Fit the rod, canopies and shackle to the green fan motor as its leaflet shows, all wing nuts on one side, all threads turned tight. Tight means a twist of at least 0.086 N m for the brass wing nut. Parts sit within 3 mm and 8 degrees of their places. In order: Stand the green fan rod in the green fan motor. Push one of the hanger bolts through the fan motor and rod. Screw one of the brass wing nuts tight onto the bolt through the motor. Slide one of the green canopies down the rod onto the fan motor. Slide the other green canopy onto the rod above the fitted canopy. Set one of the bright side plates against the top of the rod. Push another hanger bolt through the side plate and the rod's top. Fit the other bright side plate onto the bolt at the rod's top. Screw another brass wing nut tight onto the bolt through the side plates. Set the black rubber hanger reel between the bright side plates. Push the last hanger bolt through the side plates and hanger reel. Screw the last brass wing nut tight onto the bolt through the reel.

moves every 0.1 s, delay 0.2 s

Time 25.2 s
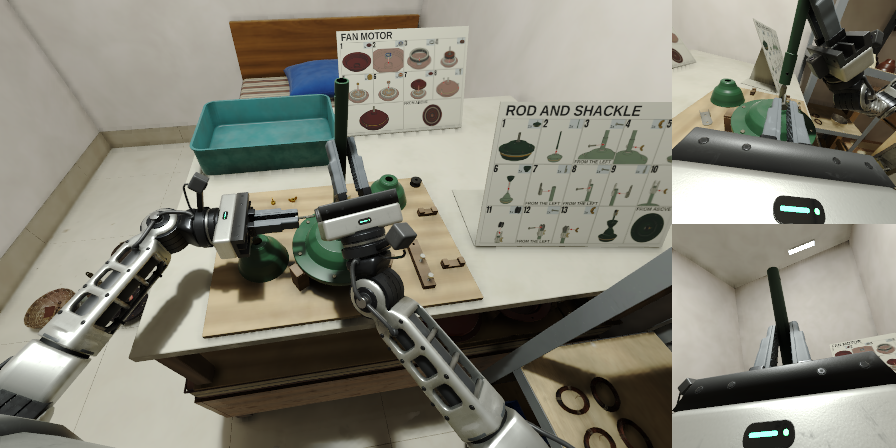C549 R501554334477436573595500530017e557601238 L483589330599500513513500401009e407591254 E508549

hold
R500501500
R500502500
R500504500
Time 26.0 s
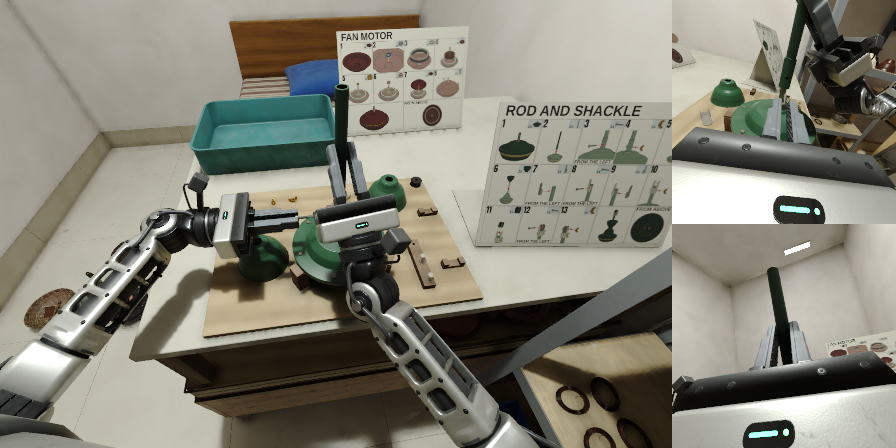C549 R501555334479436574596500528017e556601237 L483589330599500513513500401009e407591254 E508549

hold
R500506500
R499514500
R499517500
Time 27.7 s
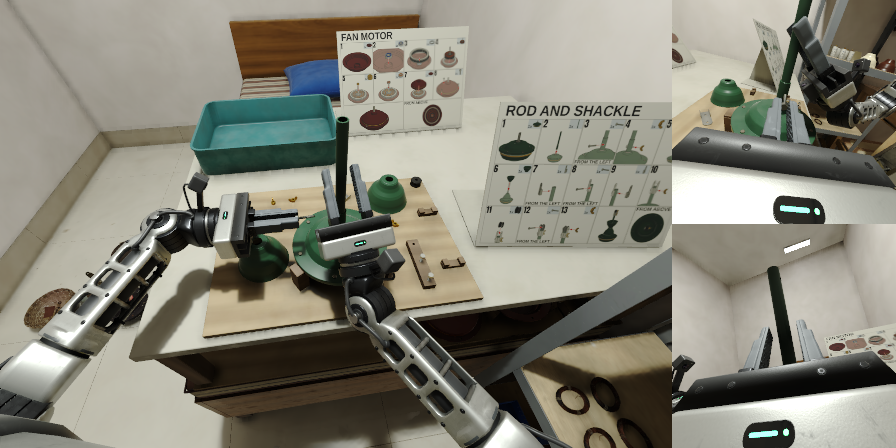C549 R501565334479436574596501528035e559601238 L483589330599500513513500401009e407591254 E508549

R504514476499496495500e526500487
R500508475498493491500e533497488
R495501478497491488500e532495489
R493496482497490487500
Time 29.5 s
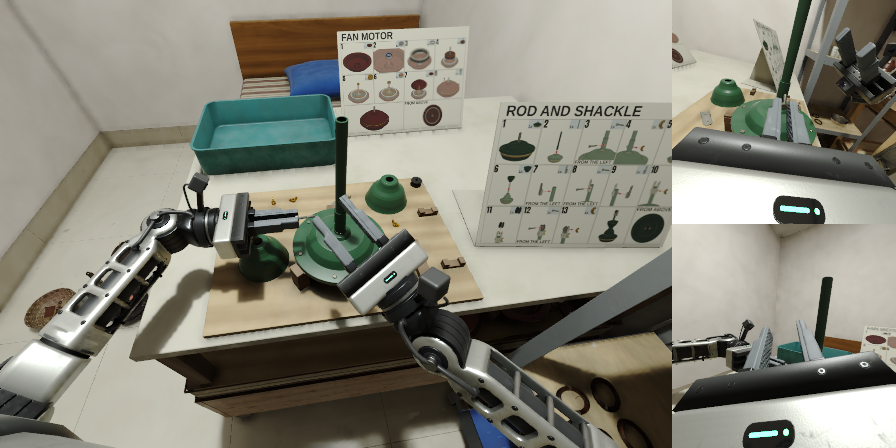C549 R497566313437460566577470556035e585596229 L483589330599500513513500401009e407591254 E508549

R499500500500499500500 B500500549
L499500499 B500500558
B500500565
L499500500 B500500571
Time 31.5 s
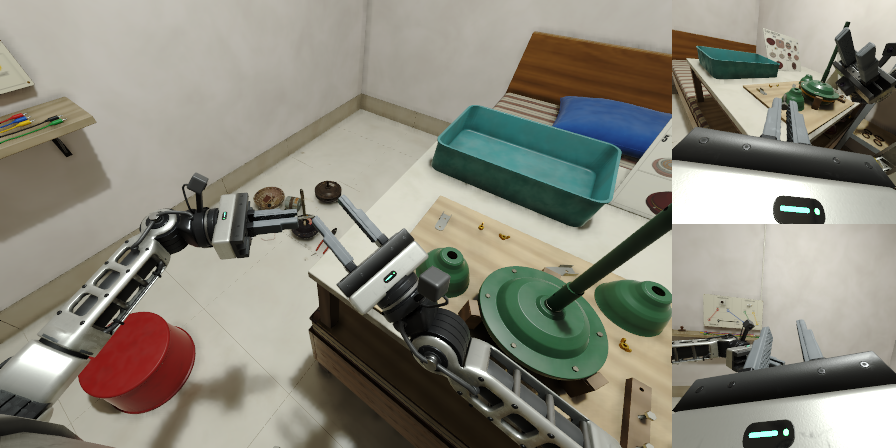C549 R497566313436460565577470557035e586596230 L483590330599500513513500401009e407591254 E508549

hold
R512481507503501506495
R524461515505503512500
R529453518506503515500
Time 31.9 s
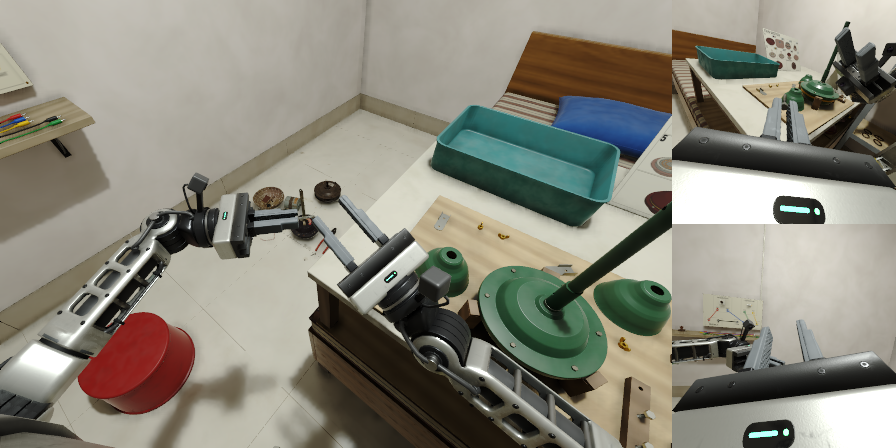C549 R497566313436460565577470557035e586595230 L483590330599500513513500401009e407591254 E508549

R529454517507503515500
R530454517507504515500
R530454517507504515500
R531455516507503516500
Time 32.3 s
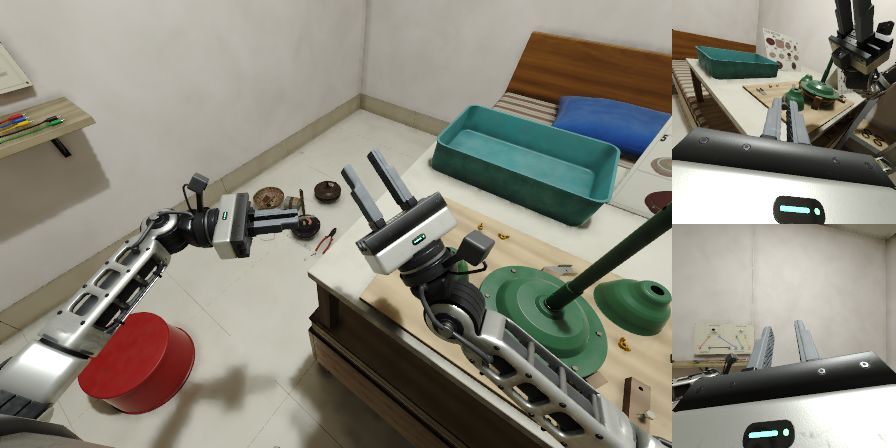C549 R508548320448442563584481551030e588594236 L483590330599500513513500401009e407591254 E508549

R533456515506503516500e489500516
R535457514506503516500e487501515
R536458512507503517500
R537459511507503517500
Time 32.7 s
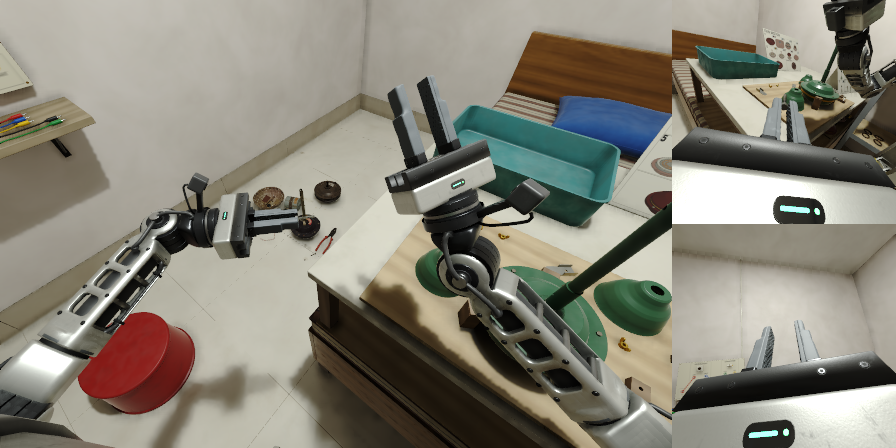C549 R522528327467426559589497546030e585593243 L483590330599500513513500401009e407591254 E508549

R539461509507502517500
R540464507507502518500
R541466505506502518500
R541468504506501518500
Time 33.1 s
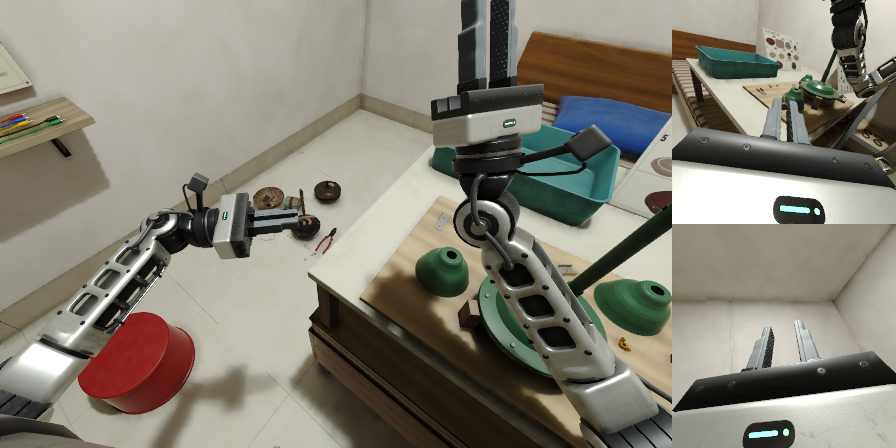C549 R538511332488415551589514544030e580592251 L483590330599500513513500401009e407591254 E508549

R542471503507500517500
R542475502506501518500
R542478502506501518500
R541482502506500518500
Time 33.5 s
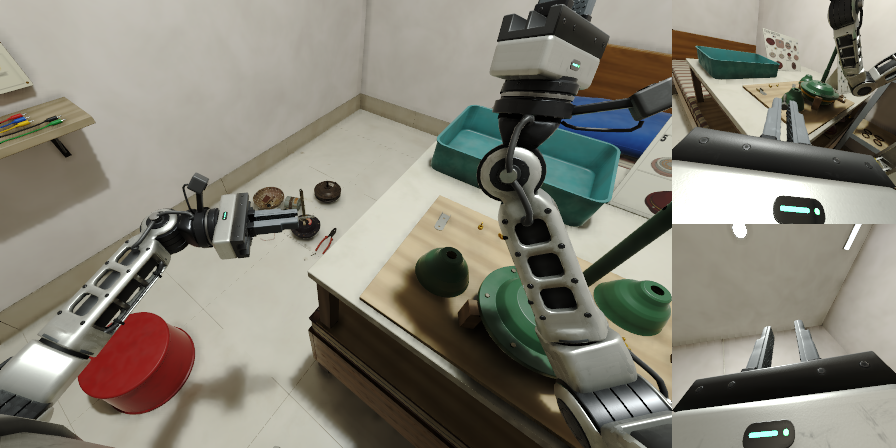C549 R558495334515410541582535545030e573589261 L483590330599500513513500401009e407591254 E508549

R542485502506500518500
R541488502505500518500e482492515
R541491502505500518500e482492515
R540495502505499518500
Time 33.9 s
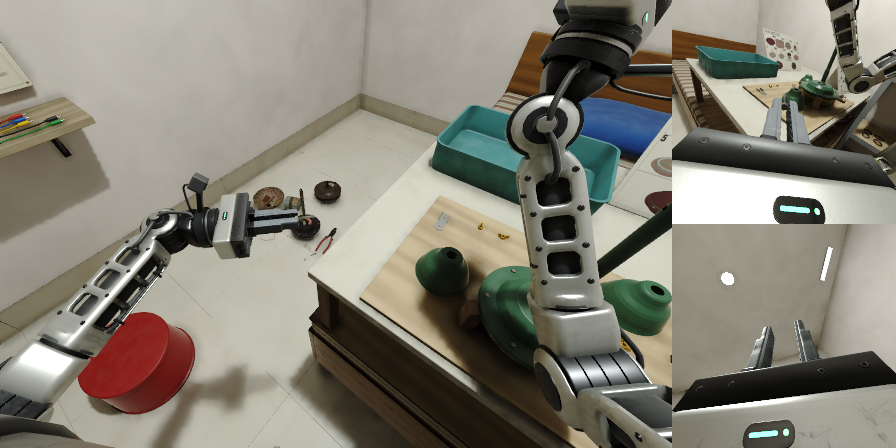C549 R574488334536413534572549548030e570586266 L483590330599500513513500401009e407591254 E508549

R540498502505499518500
R539502502505499519500
R538504502504499519500
R536508504504500518500
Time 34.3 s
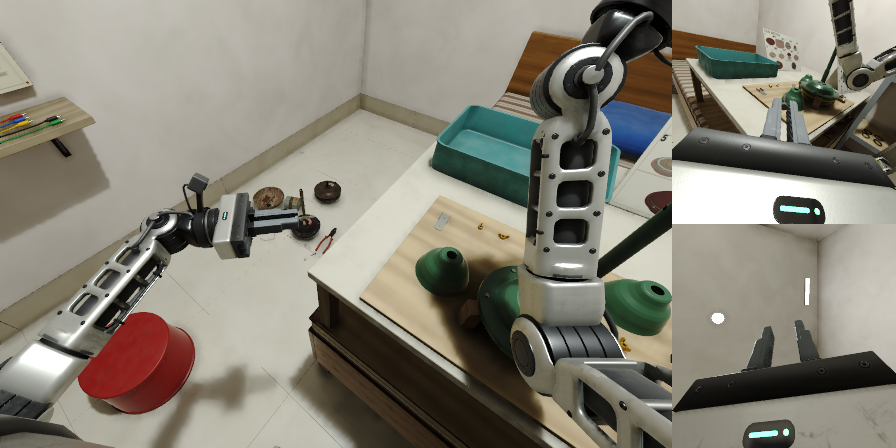C549 R594486335560425527554564554030e562581274 L483590330599500513513500401009e407591254 E508549

R534511505504500518500
R533514505503499519500
R529514505503499518500
R517510503502499511500
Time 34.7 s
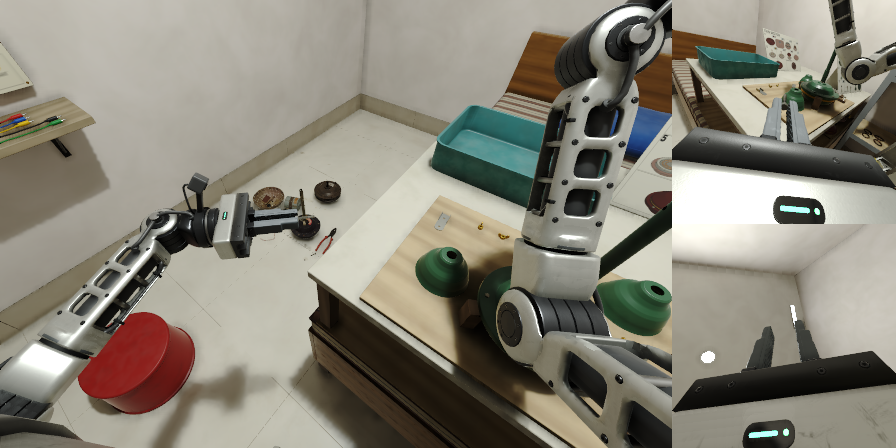C549 R607489337576440524538572558030e559577278 L483590330599500513513500401009e407591254 E508549

R506504501
hold
hold
hold
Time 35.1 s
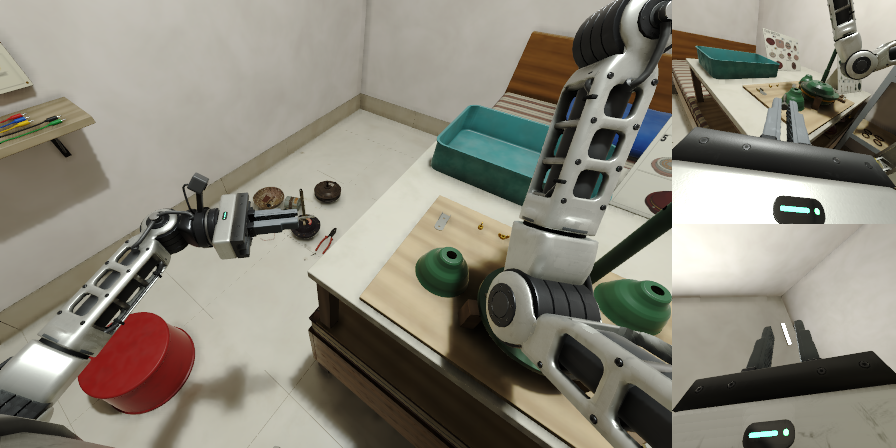C549 R616493338585453524524575561030e556574281 L483590330599500513513500401009e407591254 E508549

R511509503501500508500
R523520506502500515500
R526526508502499518500
R524528509502499519500
R521530509502499519500
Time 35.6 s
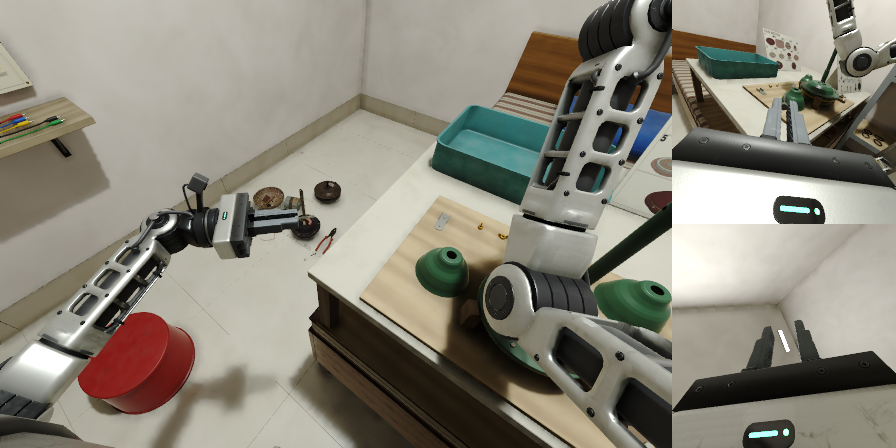C549 R622498339591465523514577562030e555571283 L483590330599500513513500401009e407591254 E508549

R518532509502499519500
R515534510501499519500
R512535510500499519500
R509537509500499519500e501493504
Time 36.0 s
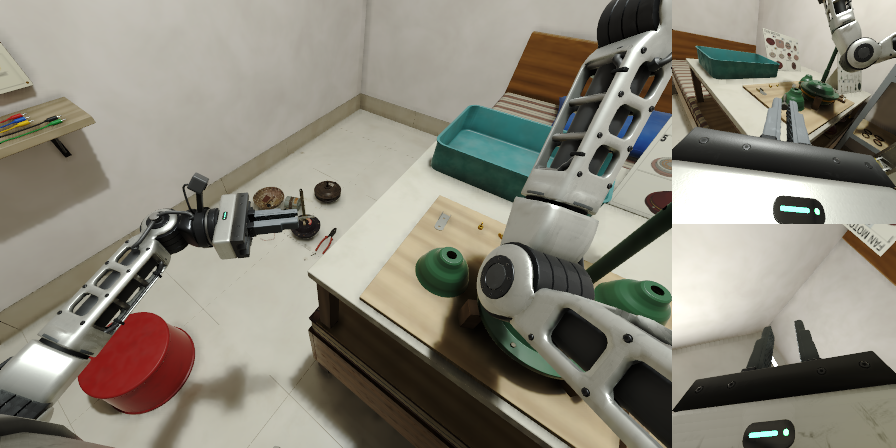C549 R630510343596488524494576565030e553568285 L483590330599500513513500401009e407591254 E508549

R506538509500500519500e504495503
R503540509499500519500
R500541510499499519500
R497542510498499519500
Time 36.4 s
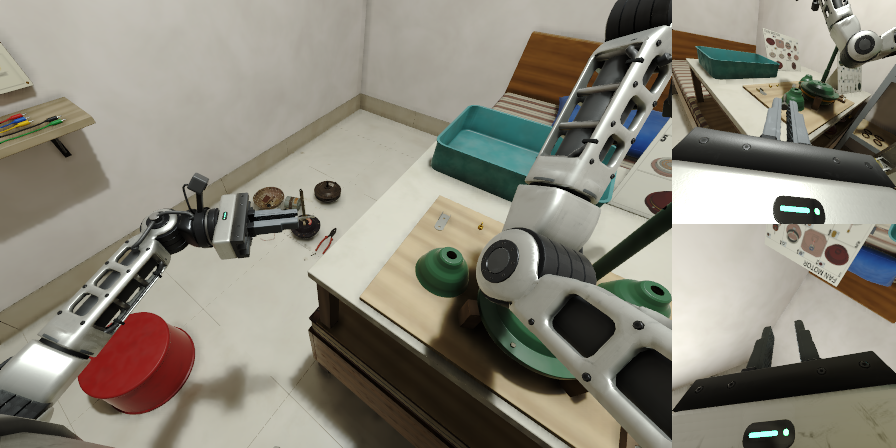C549 R634525347596515524472571565030e553565287 L483590330599500513513500401009e407591254 E508549

R494544510498499519500
R491543509498499519500
R489543508497499519500e504498501
R486543506496500518500e505500500
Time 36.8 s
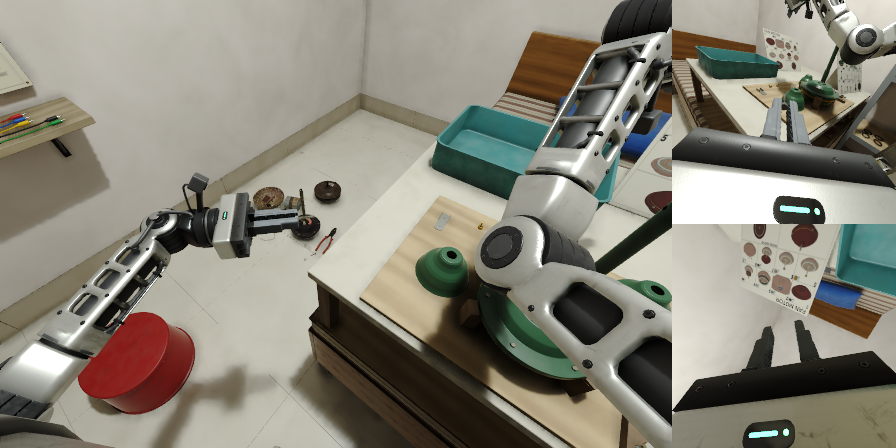C549 R633544351587542525453562563030e551562289 L483589330599500513513500401009e407591254 E508549

R483543505496500518500
R479542505496499519500
R477541504496499519500
R475541502495499518500
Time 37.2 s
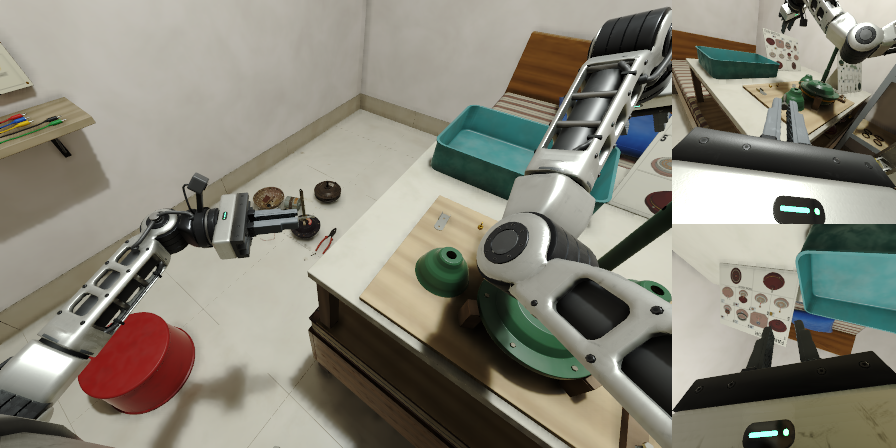C549 R627562354573565523437549560030e552561289 L483590330599500513513500401009e407591254 E508549

R472540501494499518500
R469539500494499518500
R467538499494499518500
R465538498494499518500
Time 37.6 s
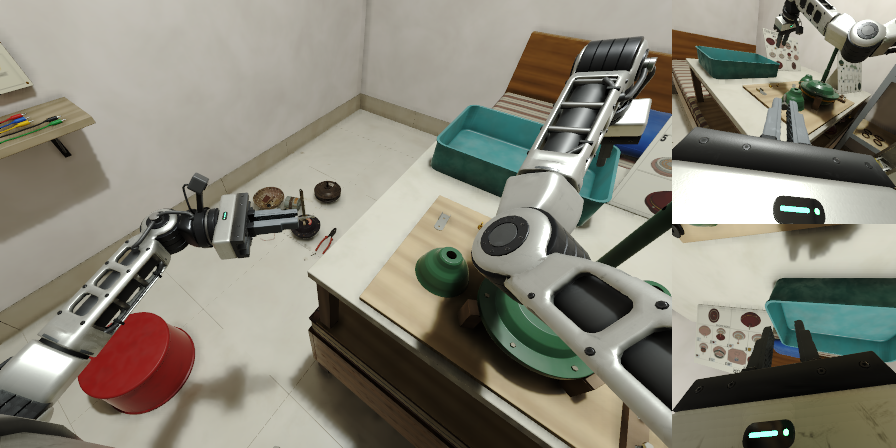C549 R616580355552584518425535556030e550560289 L483590330599500513513500401009e407591254 E508549

R464538497493499518500
R464538497493499517500
R464536497493499517500
R465535497494499517500
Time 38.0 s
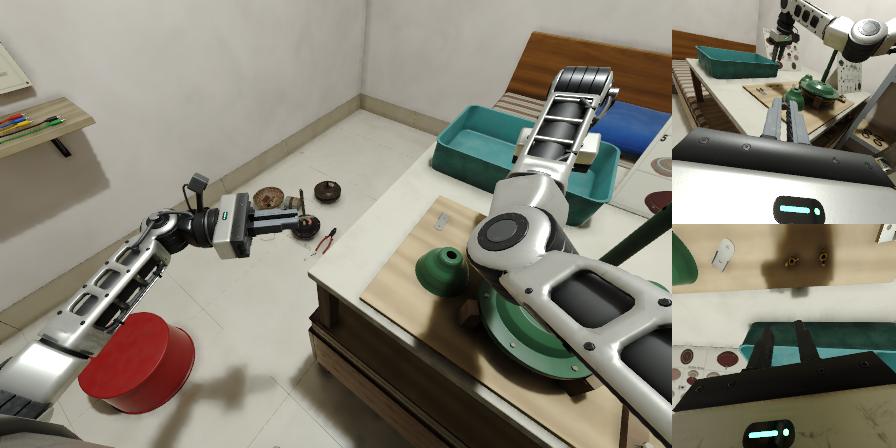C549 R599599354524597509416516552030e549560289 L483590330599500513513500401009e407591254 E508549

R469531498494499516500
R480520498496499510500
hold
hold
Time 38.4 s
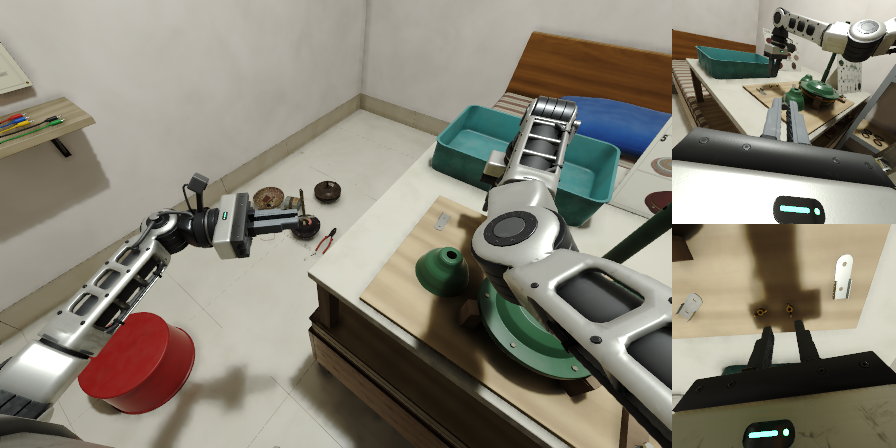C549 R586612353503600501414502550030e550560290 L483590330599500513513500401009e407591254 E508549

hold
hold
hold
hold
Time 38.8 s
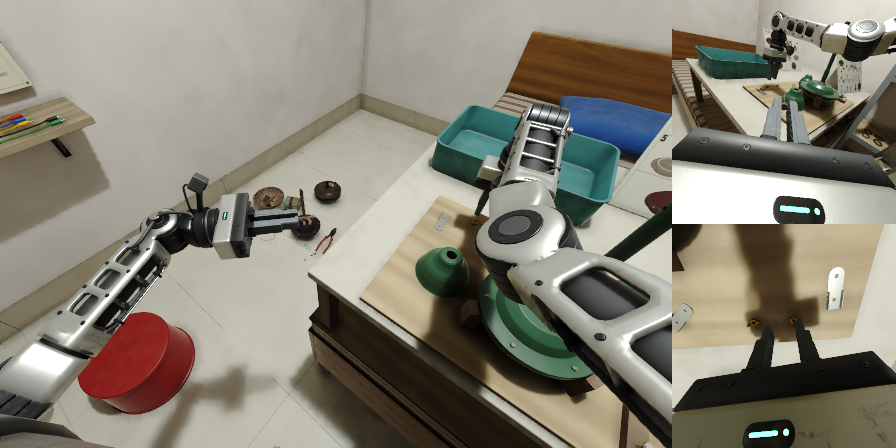C549 R585613353500600500413500550030e551560290 L483590330599500513513500401009e407591254 E508549

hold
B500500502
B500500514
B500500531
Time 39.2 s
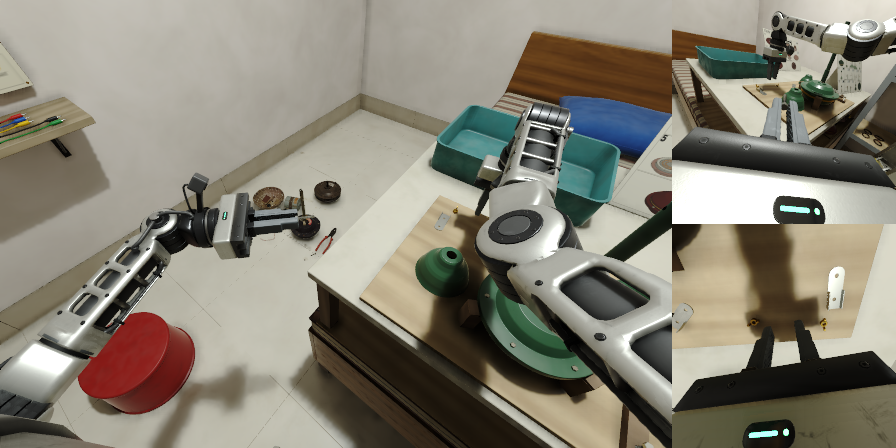C549 R585613353500600500413500550030e551560290 L483590330599500513513500401009e407591254 E508549

R498500501 L499500500 B500500547
L498500500 B500500555
B500500554
B500500544
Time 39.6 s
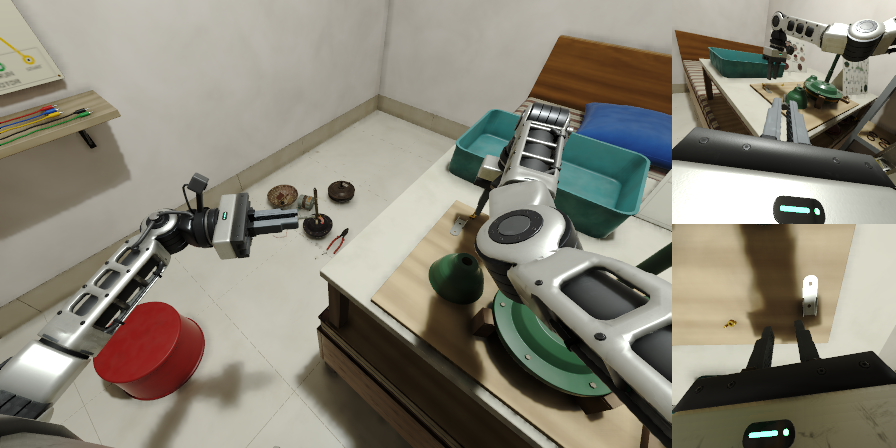C549 R584614353500600500413500550030e551560290 L483590330599500513513500401009e407591254 E508549

B500500527
R501500500 L501500500
R502500499 L502500500
L502500500
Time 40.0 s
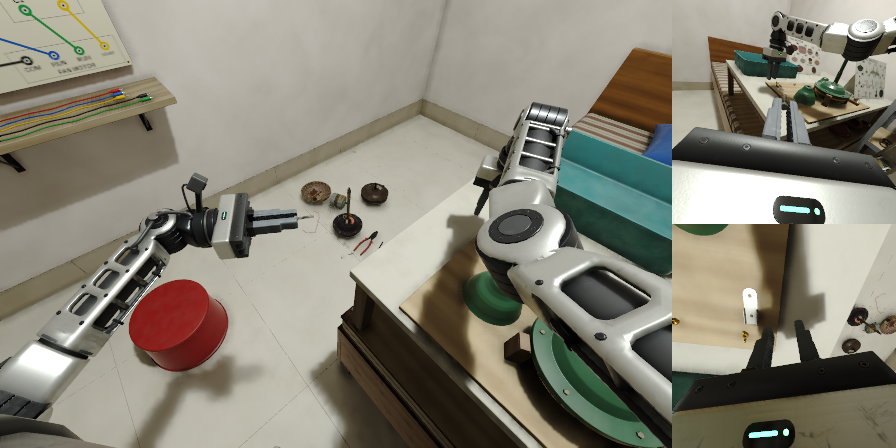C549 R584613353500600500413500550030e551559290 L483590330599500513513500401009e407591254 E508549

hold
hold
hold
R519500494500508500500
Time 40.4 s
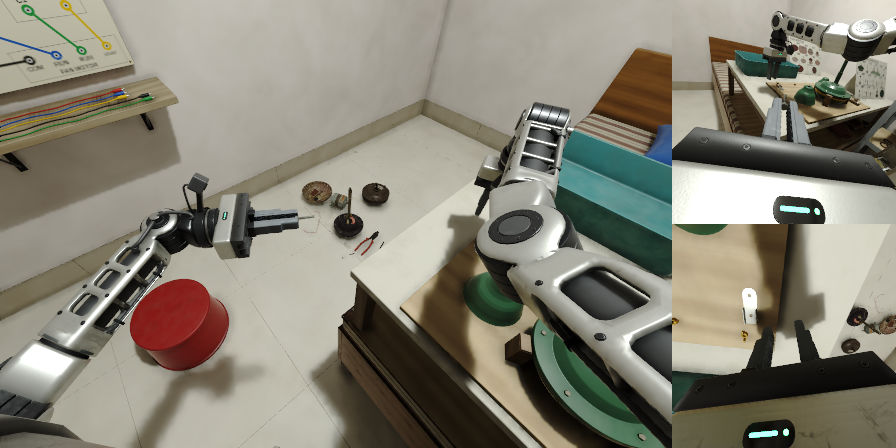C549 R585613353500600500413500550030e551560290 L483590330599500513513500401009e407591254 E508549

R538500488500516500500
R546501486500519500500
R540501488500517500500
R524500492500510500500
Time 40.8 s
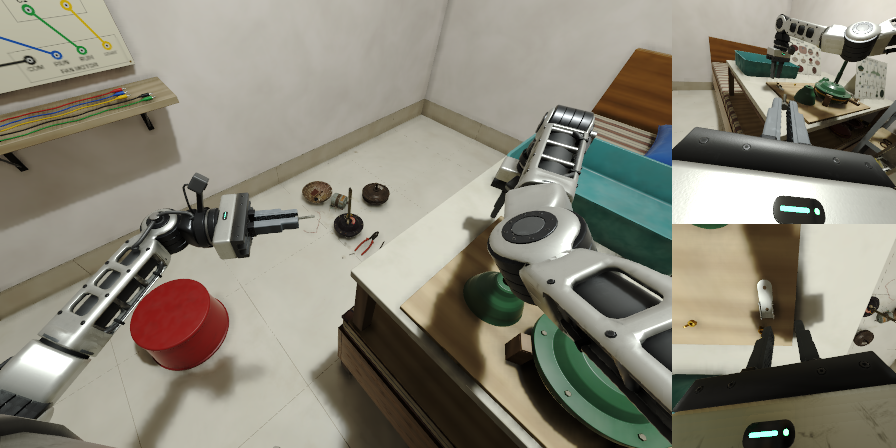C549 R595614350500600500422500562030e554560290 L483590330599500513513500401009e407591254 E508549

R509499497
hold
hold
R500514500
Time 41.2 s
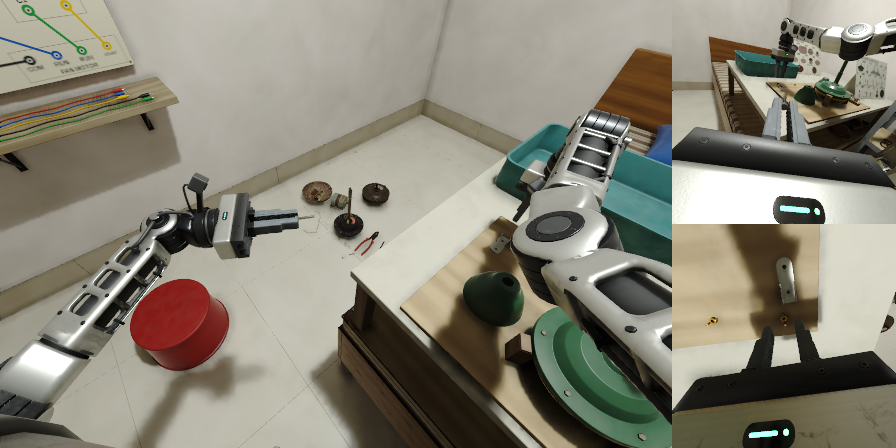C549 R604613347500600500430500571030e561560289 L483590330599500513513500401009e407591254 E508549

R500526500
R500527500
R500519500
R500510499
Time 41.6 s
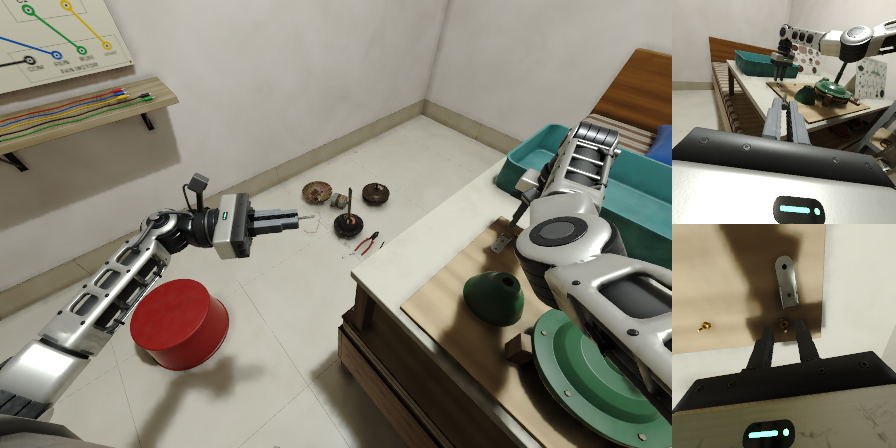C549 R604620347500600500430500571030e562561288 L483590330599500513513500401009e407591254 E508549

hold
hold
R500500500500500500470
hold
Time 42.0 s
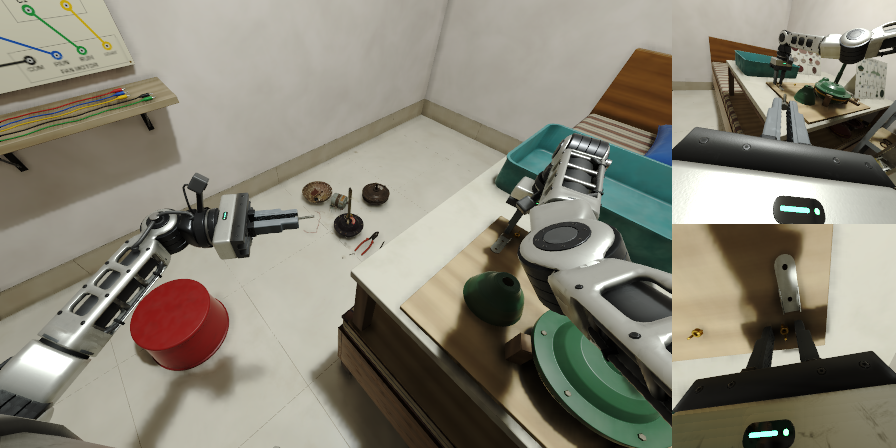C549 R604624347500600500430500571030e563563288 L483590330599500513513500401009e407591254 E508549

R500500500
hold
R500498500
R500485501
R499470503502500500500
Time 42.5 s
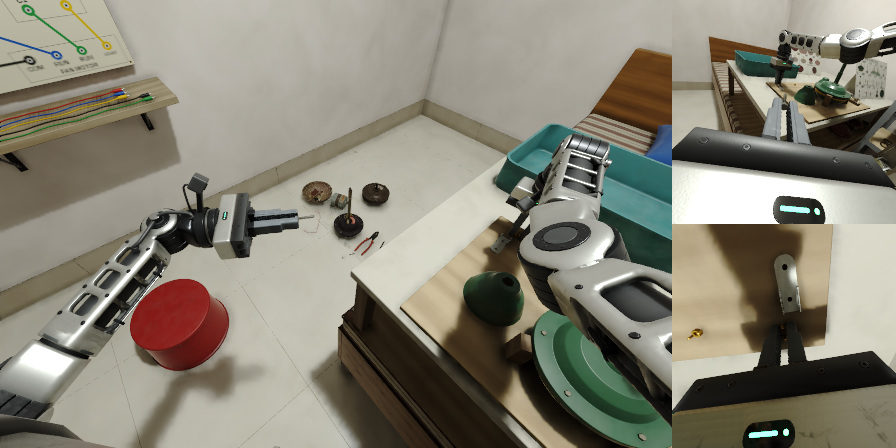C549 R604624347500600500430500571010e563563288 L483590330599500513513500401009e407591254 E508549

R497458508505499500500
R494452514507498499500
R493449517509498499500e485482509
R493449518510498499500
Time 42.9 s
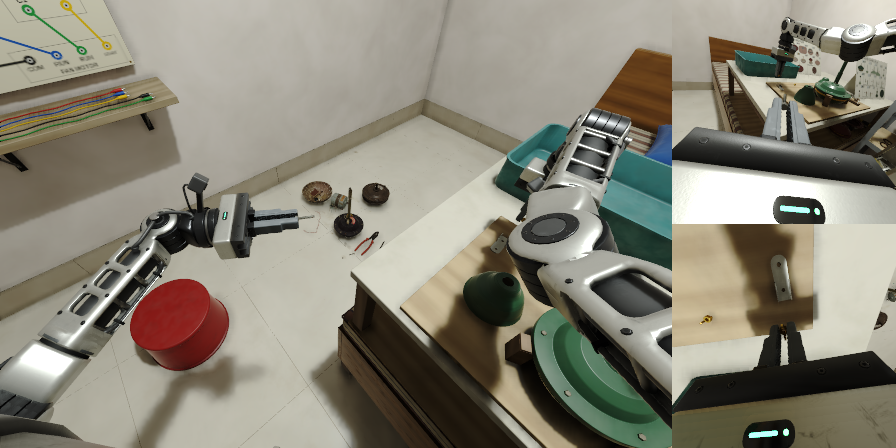C549 R603607351501600506429496570010e558559290 L483590330599500513513500401009e407591254 E508549

R493449518510498499500
R493448518509498499500
R493448518509499499500
R493449518510499499500
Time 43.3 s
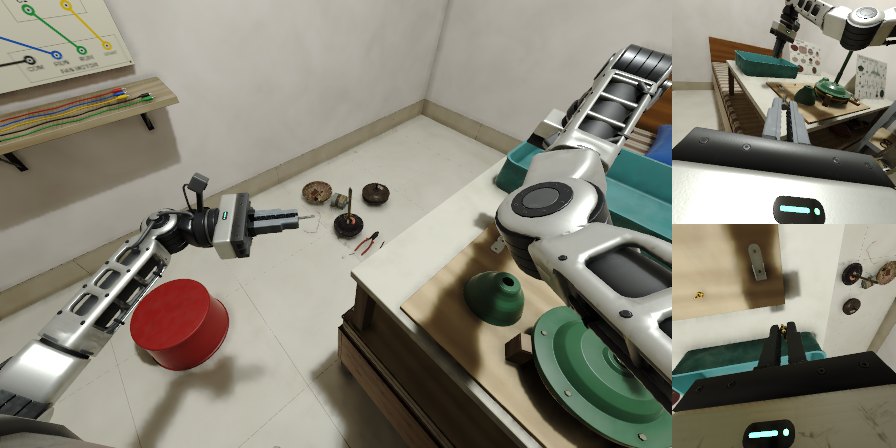C549 R600588357502598519427488567010e554553293 L483589330599500513513500401009e407591254 E508549

R493449518510498499500
R493448519510498499500
R493448519510498499500
R493448518510498499500
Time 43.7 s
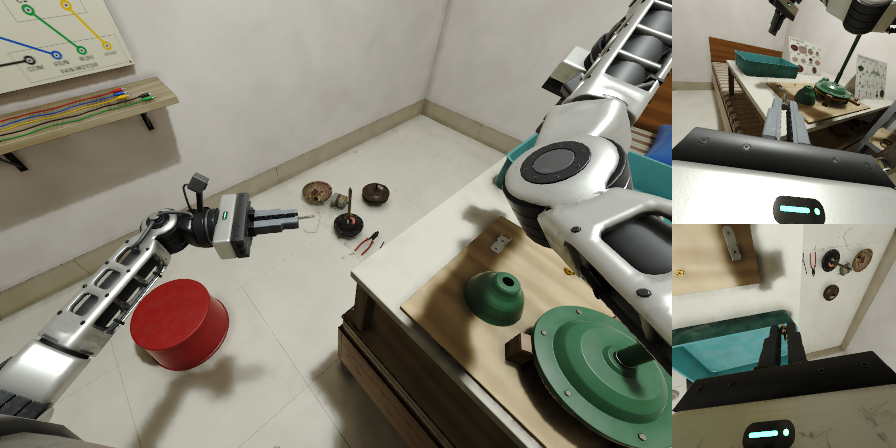C549 R597566365503594533425480563010e553543295 L483589330599500513513500401009e407591254 E508549

R493448518510498499500
R493448518511498499500
R493448518511499499500
R493451517510499499500
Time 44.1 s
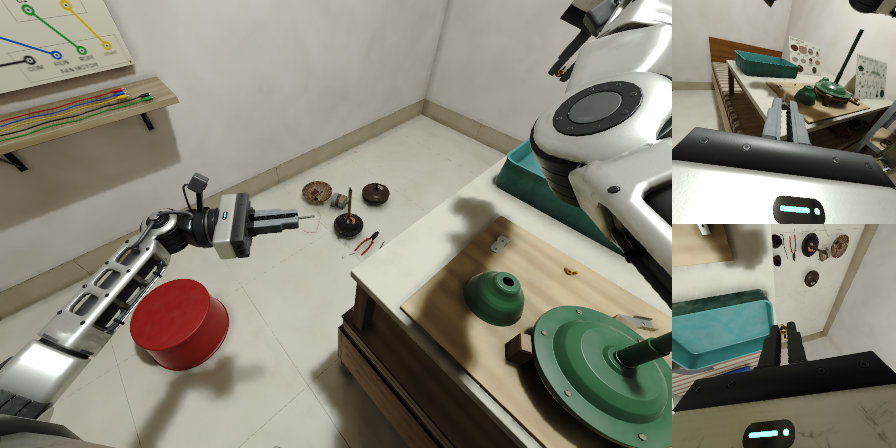C549 R594543373503588547423472558010e554531297 L483589330599500513513500401009e407591254 E508549

R496469510
hold
hold
hold
